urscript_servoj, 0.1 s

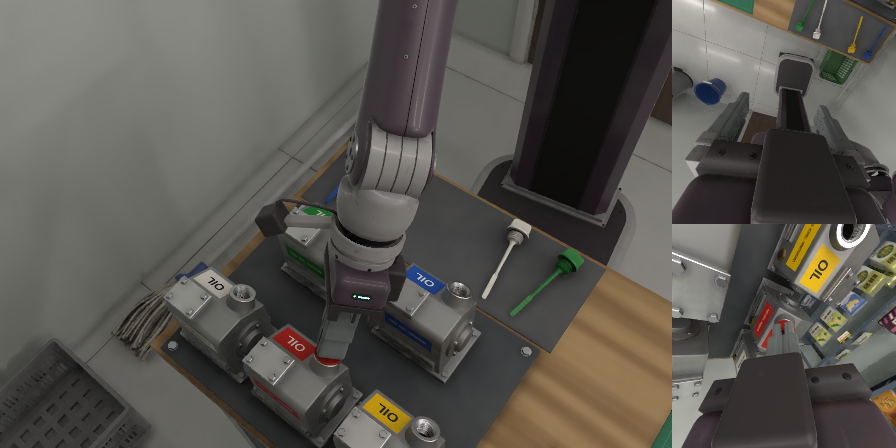R joints -15 87 -3 43 156 -29 91, 707 -58 133, 47 -7 -88, 75 56 36, 4. L joints -9 -13 18 118 0 56 9, 317 151 435, 0 0 -100, 0 -100 0, 94. Torso joints 911. Camera 901 136 771, -42 -35 -84, -52 85 -10
servoj([-0.2654, 1.5184, -0.0609, 0.7509, 2.7294, -0.5030, 1.5832]) # right
rq_move(244) # right
servoj([-0.1492, -0.2294, 0.3227, 2.0678, -0.0002, 0.9801, 0.1493]) # left
rq_move(0) # left
set_torso([0.911])

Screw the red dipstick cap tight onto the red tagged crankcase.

servoj([-0.2672, 1.5028, -0.0362, 0.7459, 2.7117, -0.4957, 1.8889]) # right
rq_move(160) # right
servoj([-0.1491, -0.2307, 0.3228, 2.0690, -0.0002, 0.9798, 0.1492]) # left
